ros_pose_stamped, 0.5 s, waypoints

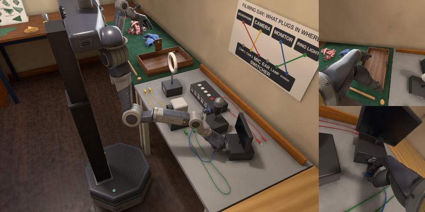R 485 -514 32, 12 5 -99, 69 -72 5, 5, tips 16 38 124, 22 57 125, 9 57 125, -10 40 60, -21 39 54. L 440 330 361, 24 -34 -91, -82 -57 0, 96, tips 15 12 123, 21 -106 124, 4 -106 125, -13 -107 122, -28 -104 102. Base. Camera -93 -1088 1011, 30 68 -67, 91 -41 -1
right_pose: {position: {x: 0.4847, y: -0.5137, z: 0.0318}, orientation: {x: -0.926, y: -0.372, z: -0.066, w: 0.001}}
right_gripper: {position: 0.0045}
right_thumb: {thumb_x: 0.0158, thumb_y: 0.0376, thumb_z: 0.1237}
right_index: {index_x: 0.0220, index_y: 0.0569, index_z: 0.1252}
right_middle: {middle_x: 0.0087, middle_y: 0.0574, middle_z: 0.1249}
right_ring: {ring_x: -0.0095, ring_y: 0.0397, ring_z: 0.0601}
right_little: {little_x: -0.0209, little_y: 0.0394, little_z: 0.0543}
left_pose: {position: {x: 0.4404, y: 0.3303, z: 0.3609}, orientation: {x: 0.865, y: -0.452, z: 0.193, w: 0.098}}
left_gripper: {position: 0.0960}
left_thumb: {thumb_x: 0.0150, thumb_y: 0.0120, thumb_z: 0.1231}
left_index: {index_x: 0.0211, index_y: -0.1057, index_z: 0.1242}
left_middle: {middle_x: 0.0040, middle_y: -0.1062, middle_z: 0.1253}
left_ring: {ring_x: -0.0125, ring_y: -0.1069, ring_z: 0.1215}
left_little: {little_x: -0.0281, little_y: -0.1044, little_z: 0.1022}
base: {forward: 0.0000, left: 0.0000, turn_left: 0.000}

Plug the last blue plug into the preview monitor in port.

right_pose: {position: {x: 0.4781, y: -0.5187, z: 0.0345}, orientation: {x: -0.969, y: -0.231, z: -0.047, w: 0.080}}
right_gripper: {position: 0.0000}
right_thumb: {thumb_x: 0.0207, thumb_y: 0.0745, thumb_z: 0.1028}
right_index: {index_x: 0.0197, index_y: 0.0378, index_z: 0.1164}
right_middle: {middle_x: 0.0045, middle_y: 0.0386, middle_z: 0.1149}
right_ring: {ring_x: -0.0095, ring_y: 0.0407, ring_z: 0.0575}
right_little: {little_x: -0.0211, little_y: 0.0408, little_z: 0.0516}
left_pose: {position: {x: 0.4405, y: 0.3303, z: 0.3608}, orientation: {x: 0.865, y: -0.452, z: 0.192, w: 0.099}}
base: {forward: 0.0001, left: 0.0000, turn_left: 0.000}
